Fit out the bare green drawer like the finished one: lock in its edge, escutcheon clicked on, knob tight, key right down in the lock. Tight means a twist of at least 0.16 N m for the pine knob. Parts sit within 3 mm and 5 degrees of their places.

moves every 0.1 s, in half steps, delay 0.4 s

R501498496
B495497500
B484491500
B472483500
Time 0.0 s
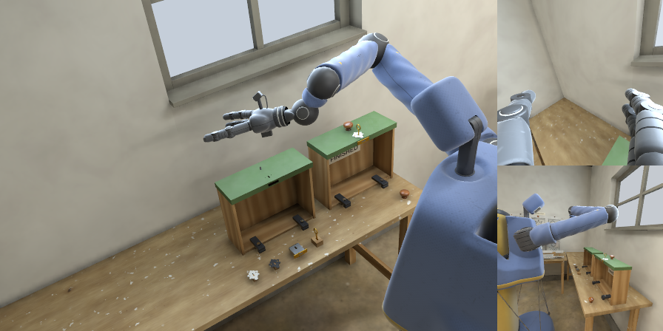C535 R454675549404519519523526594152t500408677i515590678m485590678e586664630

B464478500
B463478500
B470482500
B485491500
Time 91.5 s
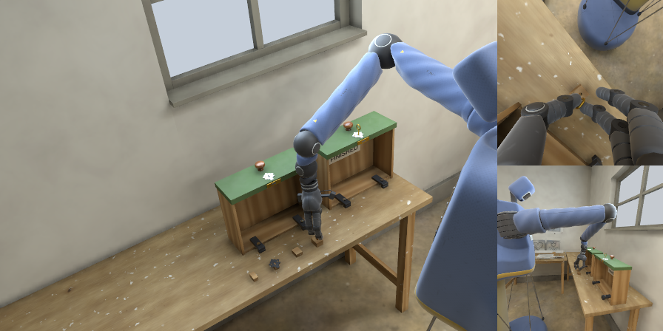C535 R520801564507599486474488404009t500491675i515537678m485510676e596664626

Rt500512495m500480489
Rt500513494
hold
hold
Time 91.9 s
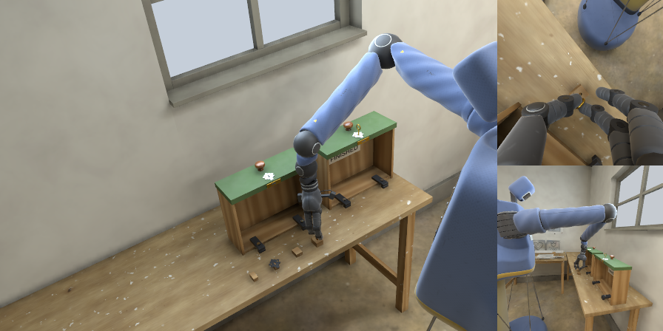C535 R520801564507599486474488404008t500492674i515537678m485508675e596664626

R500488498
R498478500
R498472500
R498470500
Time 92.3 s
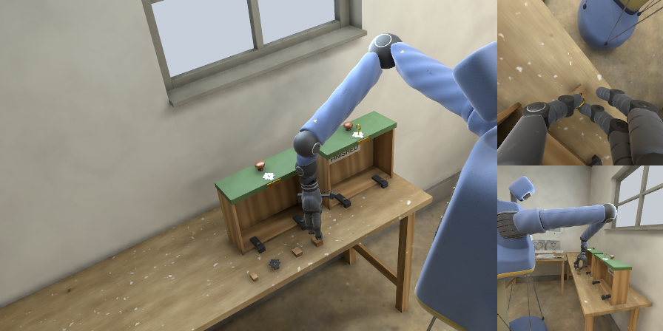C535 R520801564507599486474488404007t500493674i515537678m485507675e596664626

R498458502
R495442503e513462497
R487418503502498500500e512444490
R481402504505498503500e512434484
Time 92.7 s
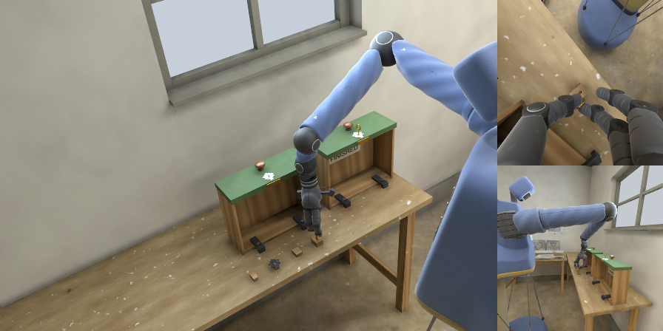C535 R520798564507599486474488404007t500493674i515537678m485507675e597662626

R474392505511498506500e509426477
R471390502513498507500e504424470
R469388501515498507500e501422466
R469390501519498508500e502422464
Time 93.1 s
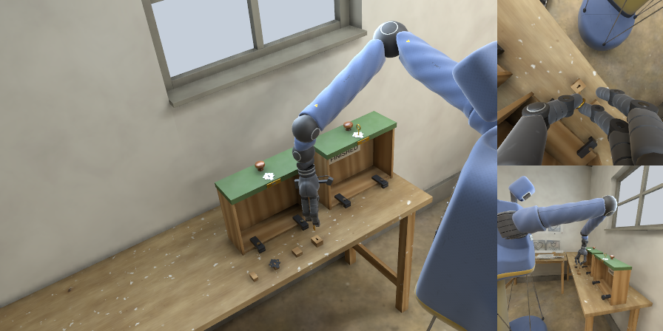C535 R518783565506599487475489404007t500493674i515537678m485507675e600654625

R469390503518496510500e505422460
R471392502518496510500
R469388501518496510500
R469390501519498508500e504430452
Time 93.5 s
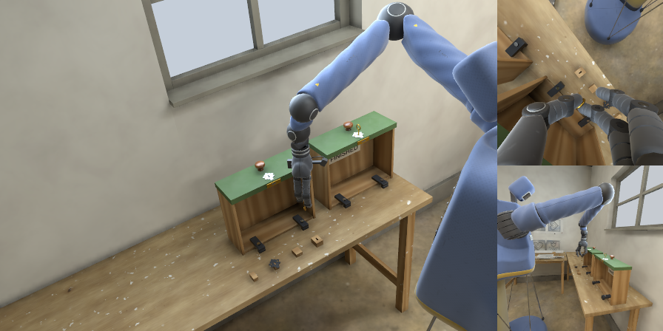C535 R512760567500600497477497403007t500493674i515537678m485507675e602637619

R464394504517498508500e501434449
R456406507515498507500e494446454
R441446516509498504500e475476466
R431490524506500501500e456506476
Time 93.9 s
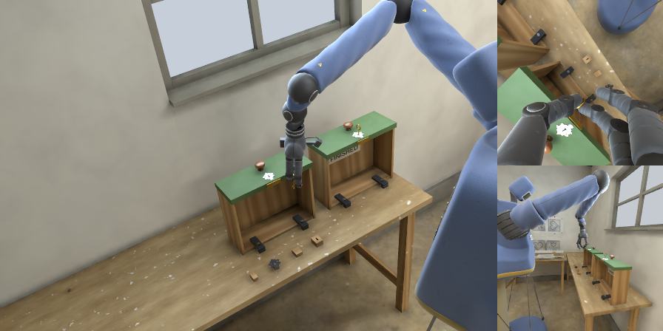C535 R506737568492599510479508402007t500493674i515537678m485507675e603621610

R436522523504500501500e454524488
R449530518e460528495
R471530512e475526503
R489526506e484522507
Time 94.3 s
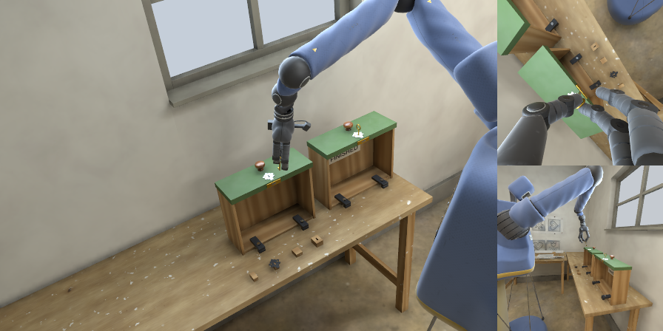C535 R495722571489598518480515403007t500493674i515537678m485507675e602609600

R496516499e492514507
R498504498
hold
hold
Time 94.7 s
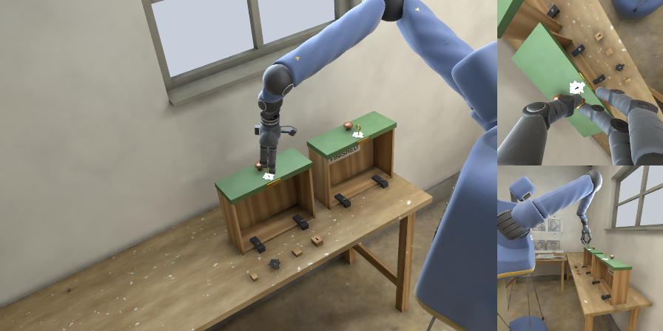C535 R486728575489598519480516403007t500493674i515537678m485507675e594613598

R500498498
R502502502498502500500
R503504505
R503504505498504500500
R502502502
